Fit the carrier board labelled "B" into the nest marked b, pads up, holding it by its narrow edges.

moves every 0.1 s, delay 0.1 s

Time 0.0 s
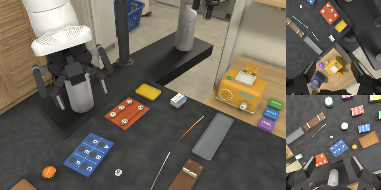C541 R467587347515599494410511459085e437498428 L540575428494599491481508598086e551504513

hold
R501502500499500500500
R502506499497499500500
R505513498494497500500
R508521497491496499500
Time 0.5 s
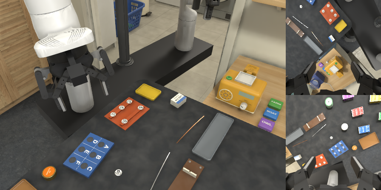C541 R468589347515598491410510457085e436498429 L540575428494599491481508598086e551504513

R511528497490494499500
R512533497490493500500
R513536497490493501500
R512541496492492502500
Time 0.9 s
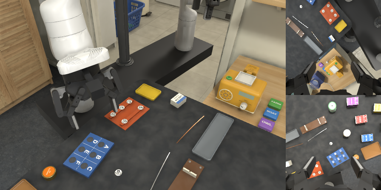C541 R473602345517596480415504448085e435498432 L540575428494599491481508598086e551504513

R513548496495491503460
R513552497499490505460
R511551499503490506460
R508551499508491507500
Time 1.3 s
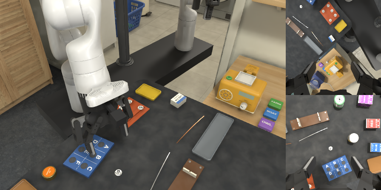C541 R478624344514597478423496436085e441499422 L540575428494599491481508598086e551504513

R506548500511491508460
R503540500511493508460
R501529501509495507469
R501518500507497505500
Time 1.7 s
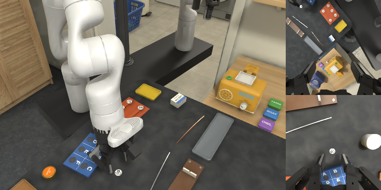C541 R480643344504600494431498427035e454505400 L540575428494599491481508598086e551504514

R501511501505498503500
R500505500
hold
hold
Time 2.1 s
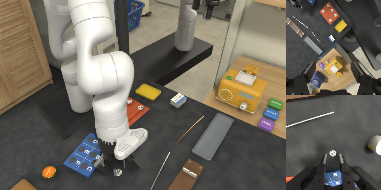C541 R480647344500600500433500425026e459509392 L540575428494599491481508598086e551504513

R500500500
hold
R501504501
R501508501
R501510501
R500509500
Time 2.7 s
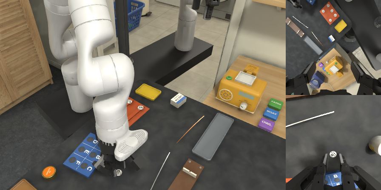C541 R481649344500600500433500425026e460510391 L540575428494599491481508598086e551504513

R500506501
R500502500
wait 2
R500500500500500500492
hold
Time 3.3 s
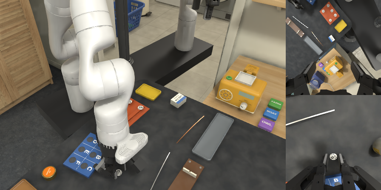C541 R481651344500600500433500425026e460511390 L540575428494599491481508598086e551504513

hold
hold
hold
hold
hold
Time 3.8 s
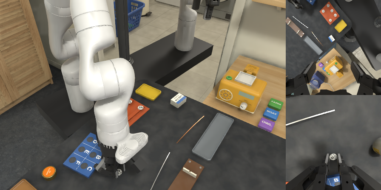C541 R481651344500600500433500425019e460511390 L540575428494599491481508598086e551504513

hold
R500498500
R500496500
R500492499
R500491500
R500494500
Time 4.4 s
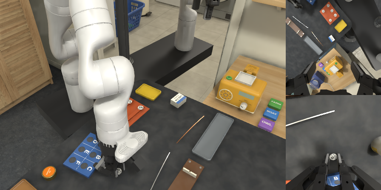C541 R481649344500600500433500425019e460510391 L540575428494599491481508598086e551504513

hold
hold
hold
R497497502
R493495505
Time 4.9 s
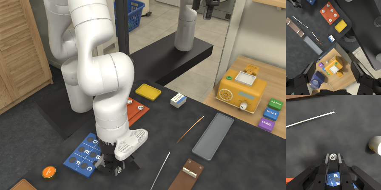C541 R481648344500600500433500425019e459509392 L540575428494599491481508598086e551504513

R486496510
R480499514
R475499516
R472499519
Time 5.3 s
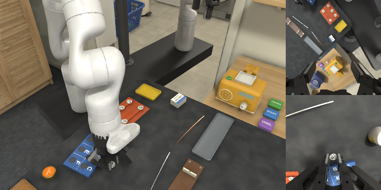C541 R475646348500600500433500425019e455507396 L540575428493599491481508598086e551504513

R474500519
R478501516
R484501510
R490500506
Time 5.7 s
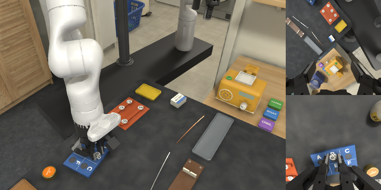C541 R464647356500600500433500425019e449504401 L540575428493599491481508598086e551504513

R496500503
R499500501
hold
hold
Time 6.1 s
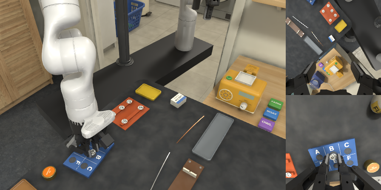C541 R461646357500600500433500426019e448503403 L540575428494599491481508598086e551504513

R500502500
R500504500
R500506500
R501505500
hold
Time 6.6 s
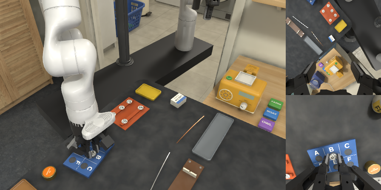C541 R461648357500600500433500425019e448504401 L540575428494599491481508598086e551504513

hold
R500500500
hold
hold
R500500500500500500504
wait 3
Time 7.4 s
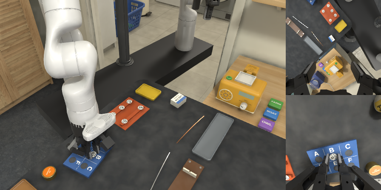C541 R461649357500600500433500425019e449504401 L540575428494599491481508598086e551504513

hold
hold
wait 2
R500495500500500500507
R500488500499500499534
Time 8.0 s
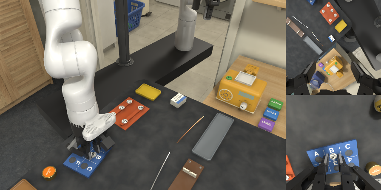C541 R461649357500600500433500425023e449504401 L540575428494599491481508598086e551504513

R500479500494500498500
R499473501490500497540
R499469503488500496540
R498469504487501495540
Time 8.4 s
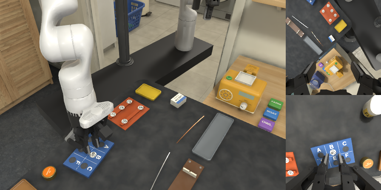C541 R461640358503600492433496426027e444500413 L540575428493599491481508598086e551504513

R498470506487500495540
R498473507488500496532
R498480506491500497500
R498488505495500499500
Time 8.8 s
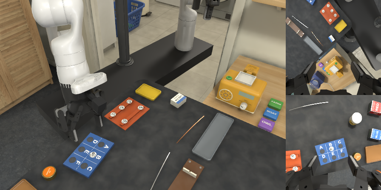C541 R460627360510596472432486428081e432498437 L540575428493599491481508598086e551504513

R499495502498500500500
hold
hold
hold
